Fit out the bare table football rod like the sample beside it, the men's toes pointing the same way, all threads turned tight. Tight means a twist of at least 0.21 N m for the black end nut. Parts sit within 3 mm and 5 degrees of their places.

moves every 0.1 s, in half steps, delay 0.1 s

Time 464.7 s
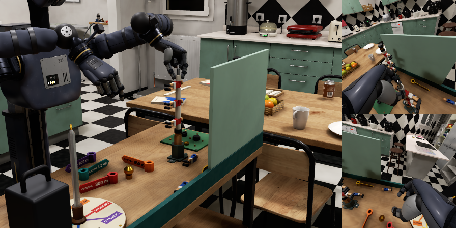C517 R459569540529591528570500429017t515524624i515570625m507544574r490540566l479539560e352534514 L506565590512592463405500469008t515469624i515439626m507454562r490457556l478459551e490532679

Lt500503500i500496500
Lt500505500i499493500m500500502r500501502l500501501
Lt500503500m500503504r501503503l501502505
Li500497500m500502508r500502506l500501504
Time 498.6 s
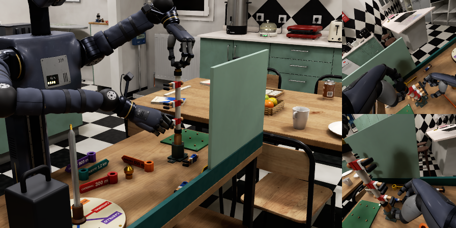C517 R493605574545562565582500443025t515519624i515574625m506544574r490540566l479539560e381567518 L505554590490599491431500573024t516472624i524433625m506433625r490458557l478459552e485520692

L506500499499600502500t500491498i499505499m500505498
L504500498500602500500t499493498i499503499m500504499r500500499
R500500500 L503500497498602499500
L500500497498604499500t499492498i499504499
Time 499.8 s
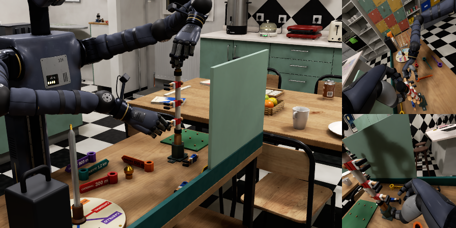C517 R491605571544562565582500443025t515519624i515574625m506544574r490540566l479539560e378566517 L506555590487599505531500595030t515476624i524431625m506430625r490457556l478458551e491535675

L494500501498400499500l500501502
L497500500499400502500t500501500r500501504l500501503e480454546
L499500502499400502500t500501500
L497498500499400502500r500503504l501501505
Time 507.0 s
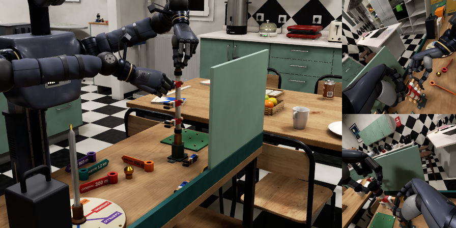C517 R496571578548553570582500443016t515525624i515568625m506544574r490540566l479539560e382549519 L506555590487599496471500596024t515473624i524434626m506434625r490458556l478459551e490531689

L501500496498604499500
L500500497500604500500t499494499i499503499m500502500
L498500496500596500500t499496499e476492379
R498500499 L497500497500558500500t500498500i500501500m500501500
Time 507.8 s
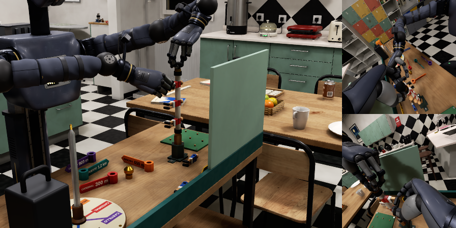C517 R496571577548553570582500443016t515525624i515568625m506544574r490540566l479539560e382550519 L506555589487599507549500587028t516475624i524432626m506432625r490457556l478458551e490535672

L496500505500394500500i500496500m500496500r500502503l500500502
L496498502498396499500r500502506l500501503e490468585
L497498500498400499500t499502500r500502506
L496500502499402502500r500500502l501502505
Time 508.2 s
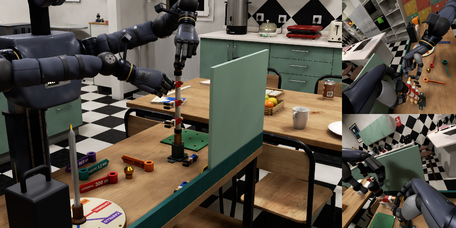C517 R496571578548553570582500443016t515525624i515568625m506544574r490540566l479539560e382550519 L506555590487599497474500597036t516478624i524427626m506428625r490459560l478459554e489530690

L497500500499400502500r500500502l500501503e475444511
L497500500500398500500r500500502l500500503
L496498499500398500500r500501503l500500502
L497498497500396500500r500500502e469442440
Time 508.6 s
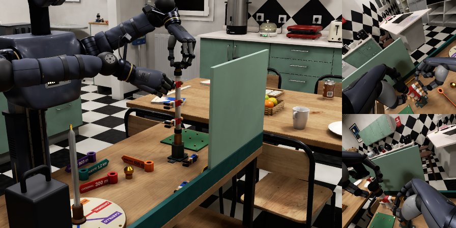C517 R496571578548553570582500443016t515525624i515568625m506544574r490540566l479539560e382549519 L505555590491599489421500562037t515479624i524427626m506428625r490460563l478460557e485521691

L497500497500394500500t500498500i500502500m500502500r500500502l501501502
L498500499502394501500t500495500i500506500m500505500
L497500497502396501500t500495500e465468398
L497500497502396501500t500495500i500505500m500504500
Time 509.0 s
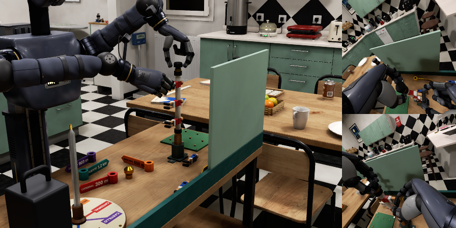C517 R496571578548553570582500443016t515525624i515568625m506544574r490540566l479539560e382550519 L505555590501599485401500490033t515477624i524430626m506430625r490460566l479461560e479510676

L497500497502396501500t500495499i500503499m500503499l500500499
L497502497502428501500t501487497i499506498m500506498r500499498l500500498e476506426
L498502499502476501500t502482495i499508498m500508497r500500497l501500497
L500500503500530500500t503485496r500500497
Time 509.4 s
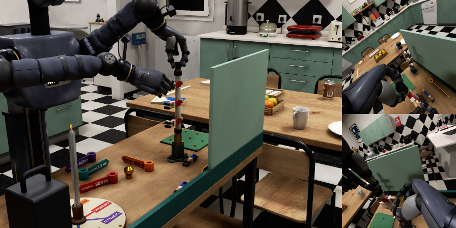C517 R496572577548553570582500443016t515525624i515568625m506544574r490540566l479539560e382550519 L505555589510599490429500429024t514473624i524434625m506433625r490460565l479461559e472509656

L501500506499576502500i499508498m500508497r500500497l501499497
L501500506499598502500t501488497i499507498m500507498r500500497e531502598
L502500504500604500500t500490497i499506498m500505498r500500497l500500498
L502500501500606500500t499491498i499505499m500504499r500500497l500500498
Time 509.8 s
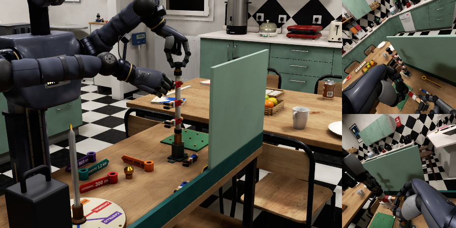C517 R496571578548553570582500443016t515525624i515568625m506544574r490540566l479539560e382550519 L505555590503599486403499475023t516472624i524435625m506434625r490460561l479460555e478510674

L503500500500604500500t499492498l500500498e533542592
L503500500498604499500r500499497l500499498
L502500501497604500500t499493498i499504499m500504499l500499498
L503500500499604502500t499494499m500503499e527558540
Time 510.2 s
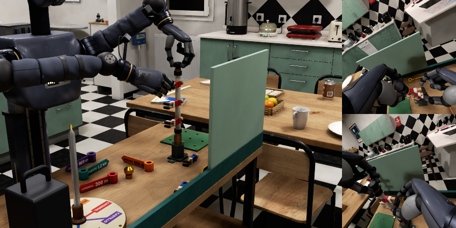C517 R496571578548553570582500443016t515525624i515568625m506544574r490540566l479539560e382550519 L505555590493599488414500550023t516472624i524434625m506434625r490459558l479460552e485520690

L503500497500602500500r499499499l500499499e527562512
L503500497500600500500r499498500
L503500497499600502500i500503499
L503500497499600502500t499495498l500500501
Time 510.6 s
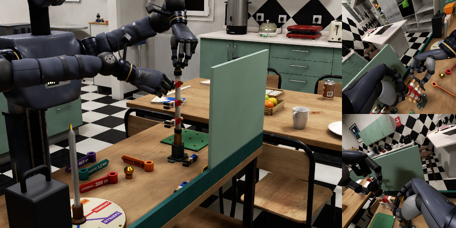C517 R496571578548553570582500443016t515525624i515568625m506544574r490540566l479539560e382550519 L505555590487599495462500593024t515473624i524434625m506434625r490458557l478459551e489530690

L501500498500602500500t499495499r500500501
L500500497498604499500m500502500l501501502
L498500496498604499500t499492498i499504499m500504499l501500501e483498382
L497500497498582499500t499491498i499505499r500500499l501500500
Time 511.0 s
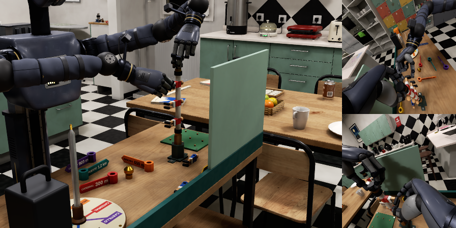C517 R496571578548553570582500443016t515525624i515568625m506544574r490540566l479539560e382549519 L506555590487599506545501589024t515473624i524434625m506434625r490457558l478459553e490536667

L498500499500542500500t499492498i499504499l500499499
Lt499493498
Lm500503499
Lt499494499
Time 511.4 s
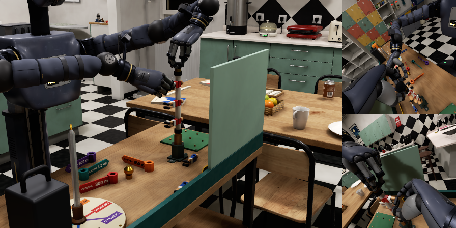C517 R496571578548553570582500443016t515525624i515568625m506544574r490540566l479539560e382549519 L506555590489599509568501573024t515473624i524434625m506434625r490458557l478458552e488535660

Lt499493498
Lt499492498m500504498
Lr500499499l500500499
R500500500 Lt499491498
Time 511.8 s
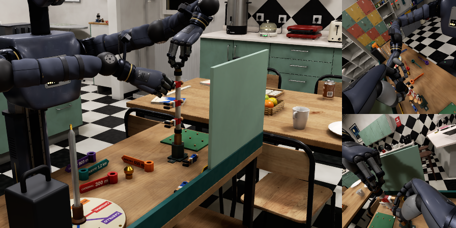C517 R496571578548553570582500443016t515525624i515568625m506544574r490540566l479539560e382549519 L506555590489599509568501574024t515473624i524434625m506434625r490457557l478458551e488535660

Lt500490498i500505499m500505499
hold
hold
L500500500500496500500t500492498i499504499m500504498
L500500500500484500500t500497499i499501499m500502499
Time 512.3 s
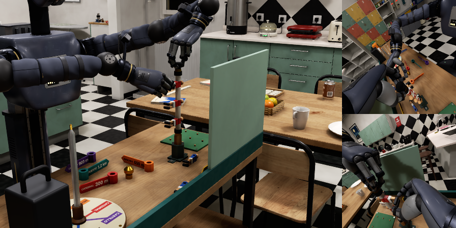C517 R496571578548553570582500443016t515525624i515568625m506544574r490540566l479539560e382549519 L506555590489599509567501574023t515472624i524435625m506434625r490457556l478458551e488535660

L500500503500450500500t500501500i500499500m500499500e517500574
L502500504500414500500t500502500i500498500m500498500
L499500507500398500500t501503500i500496500m500497500
L498498506500396500500t501504500i500496500m500496500e497478604
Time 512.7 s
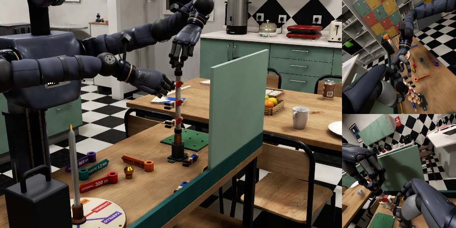C517 R496572577548553570582500443016t515525624i515568625m506544574r490540566l479539560e382550519 L506555589487599506538500593027t514474624i524433625m506432625r490457556l478458551e491535673

L496498502498398499500t501504500i500495500m500496500r500500503l500501501
L496498499497400500500r500502506l501502505
L497500500499402502500r500501503l501501504
L499500502499400502500r500502505l501502504e475444508
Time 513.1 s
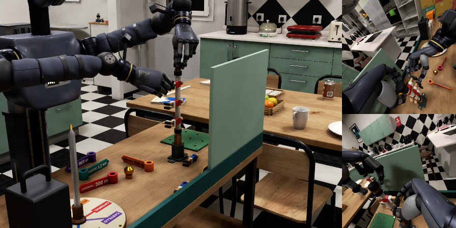C517 R496571578548553570582500443016t515525624i515568625m506544574r490540566l479539560e382550519 L506555590487599495464500593036t515478624i524428625m506428625r490457559l478460553e489529691

L497500500500398500500l500501504
R498498499 L496498499500398500500r500502503l500501504
L494498498502396501500r500500502l500500502e468442438
L497500497500394503500t500498500i500502500m500502500r500500502l501500501
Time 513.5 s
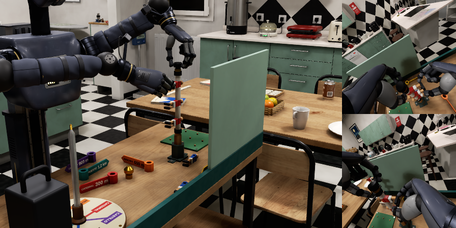C517 R496571578548553570582500443016t515525624i515568625m506544574r490540566l479539560e382549519 L505555590494599487410500544037t515479624i524427625m506428625r490460564l478461558e484518688

L498500499500394500500t500496500i500504500m500505500e465456407
L497500497502396501500t500496500
L497500497502396501500t500496500i500504500m501504500
L497502497502398501500t500497500i500504500e466500394
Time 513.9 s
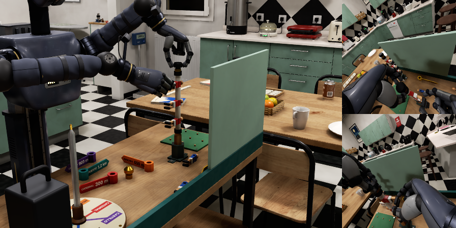C517 R496571578548553570582500443016t515525624i515568625m506544574r490540566l479539560e382549519 L505554590506599486408500460029t515475624i524431625m506432625r490460566l479461559e475508664

L497502497502432501500t500495499i499502500m500503499
L497500497502480501500t501484496i499507498m499508497r500500497l500499498
L500500503500536500500t503476492i498511497m499512495l501500497
L501500506499578502500t504480493m500510496r500500497l501500497
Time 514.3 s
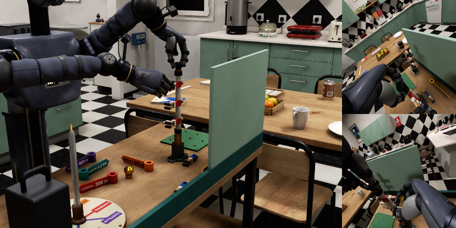C517 R496571577548553570582500443016t515525624i515568625m506544574r490540566l479539560e382549519 L505555589510599490430500429024t514472624i524433625m506434625r490460565l479461559e472509656

L501500506499600502500t503481494m500509497r500500497l501500497e531502601
L503500503500604500500t501483495r500500497
L503498500500604500500t500485496i499510498m500507498r500500497l500500498
L503500500500604500500t499487497i499507499m500505499r500500497l500500498e533542589
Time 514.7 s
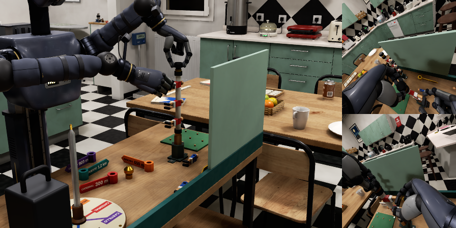C517 R496571578548553570582500443016t515525624i515568625m506544574r490540566l479539560e382549519 L505555590501599486401500487022t516471624i524433625m506436624r490460561l479461555e478510674

L503500500498604499500t499490498i499506499m500504499l500499498
L502500501498604499500t499492498i499504499m500503499r500499498l500499498
L502500501500604500500t499495499i500503499m500502499
L504500498500602500500t499498499i500502499m500501500r499499499l500499499
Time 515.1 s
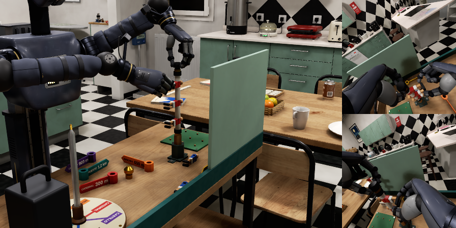C517 R496571578548553570582500443016t515525624i515568625m506544574r490540566l479539560e382549519 L505555590491599490426500567023t515472624i523433626m506435625r490459558l479460552e487524692

L503500497500600500500m501500500r499499500l500499501
L501500498500600500500r500499502l500500502
L500500497500602500500t499494499i499504499m500502499
L500500497500604500500t500490498i499506499m500504499r500499500l501500500
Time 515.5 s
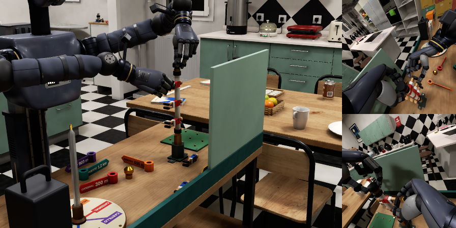C517 R496571578548553570582500443016t515525624i515568625m506544574r490540566l479539560e382549519 L506555590486599499491500600025t515473624i524432625m507435625r490458559l478459553e491534684

L498500496498604499500t500488497i499507498m500505498r500499498l500499498
L498500496498602499500e481496381
L497500497500574500500t500495499i500503499m500502499l500500499
L498500499500530500500t500501500i500499500m500499500r500501502l500501501
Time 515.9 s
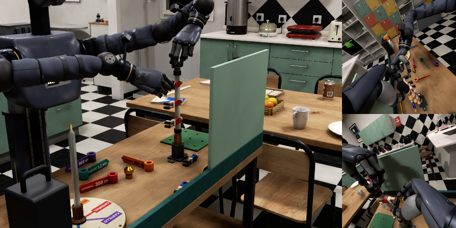C517 R496571577548553570582500443016t515525624i515568625m506544574r490540566l479539560e382549519 L506555590488599507555501584023t515472624i523433625m507436625r490457557l478459552e490536667

L500500503501478498500t500502500i500498500m500498500
L504500508501430498500t500503500i500497500m500497500r500500501e520500595
L502500510500404500500t500503500i500496500m500496500e517494621
L499500507498396499500t500504500i500496500m500494500r500500502l501500502e505484613
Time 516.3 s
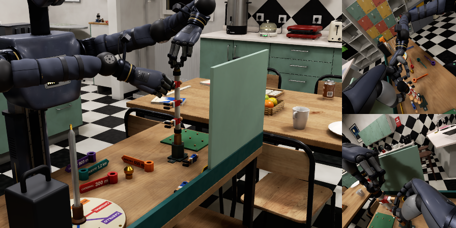C517 R496571577548553570582500443016t515525624i515568625m506544574r490540566l479539560e382549519 L506555589488599507547500588027t514474624i524431625m507433625r490458559l478460553e490535670

L496498502498396499500i500498500l500500503
L496498499497398500500l500500503
L497498500499400502500t501502500r500500502l500500503e479454545
L499500502499400502500
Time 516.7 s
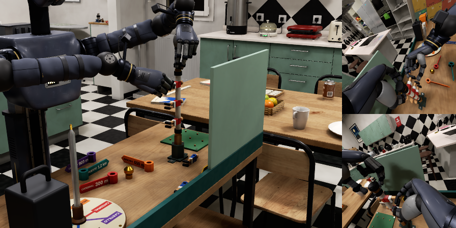C517 R496571578548553570582500443016t515525624i515568625m506544574r490540566l479539560e382549519 L505555590487599495464500593036t514478624i524427625m507428625r490458561l478460556e488528691

L497500500500400500500r500500502l500500502
L496498499500398500500r500500502
L496498499500396500500e470438449
L497500497500396500500r500500502
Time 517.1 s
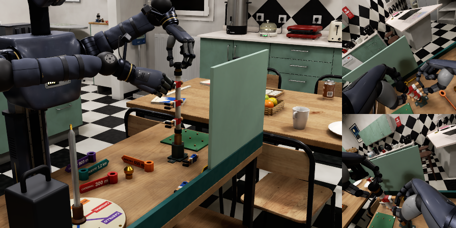C517 R496571578548553570582500443016t515525624i515568625m506544574r490540566l479539560e382549519 L505555590494599487410500544037t515479624i524427625m507427625r490458564l478460558e483516687

L497500497502396501500t500496500i500504500m500504500r500501502l501501501e464450411
L497500497502394501500
L497500497502394501500i500504500m500504500l501501501
L497500497502396501500t500497500i500504500m500504500e466494394
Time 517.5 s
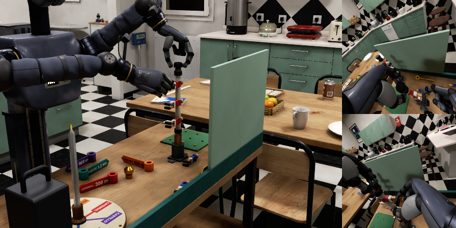C517 R496571578548553570582500443016t515525624i515568625m506544574r490540566l479539560e382549519 L505555590503599486402500478031t515477624i524430625m507430625r490459566l479461559e477509672

L497500497502414501500
L497502497502456501500t500497500
L499502502500508500500t501492498i499503499m499504498r500500499l500500499
L501500506499558502500t502480494i499509497m499509496r500500497l500500497
